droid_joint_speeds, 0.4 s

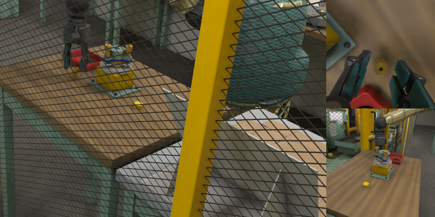R joints 138 41 37 102 -58 -69 9, 743 -286 57, 0 0 -100, 50 -87 0, 44. Torso joints 433. Camera 1785 897 726, -71 -53 -46, -64 76 12

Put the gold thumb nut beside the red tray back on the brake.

[-0.02, -0.01, -0.01, 0.01, -0.01, 0.03, 0.01, 0.60, 0.000]
